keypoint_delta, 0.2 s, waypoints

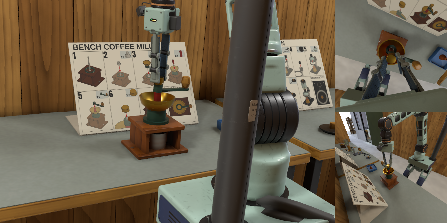R -6 279 1209, 0 100 -1, 46 0 89, 29. Base. Camera 506, 2 31 95, 100 -7 0

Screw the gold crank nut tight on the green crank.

R499500500490500518511500479 B500500500
